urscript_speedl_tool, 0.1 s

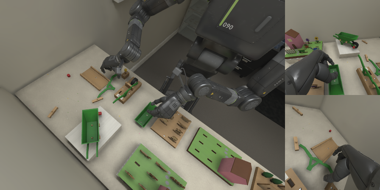R -99 615 461, 0 100 0, -95 0 31, 52, tips 15 0 124, 15 89 124, 7 44 74, -10 41 66, -21 39 59. L 113 540 235, -49 83 26, 47 0 88, 13, tips 15 -27 124, 16 -67 126, 6 -43 75, -10 -40 66, -21 -39 60. Base. Camera 1457, 12 87 48, 99 -13 0

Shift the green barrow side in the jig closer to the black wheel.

speedl(in_tool([-0.001, -0.001, 0.019, 0.00, 0.00, 0.00]), a=5) # right
rq_move(153) # right
set_thumb([0.001, 0.044, -0.051]) # right
set_index([0.008, -0.051, -0.085]) # right
set_middle([0.000, 0.000, 0.000]) # right
set_ring([0.000, 0.000, 0.000]) # right
set_little([0.000, 0.000, 0.000]) # right
speedl(in_tool([0.000, 0.000, 0.000, 0.00, 0.00, 0.00]), a=5) # left
rq_move(219) # left
set_thumb([0.000, 0.000, 0.000]) # left
set_index([0.000, 0.000, 0.000]) # left
set_middle([0.000, 0.000, 0.000]) # left
set_ring([0.000, 0.000, 0.000]) # left
set_little([0.000, 0.000, 0.000]) # left
set_base([0.000, 0.000, 0.00])
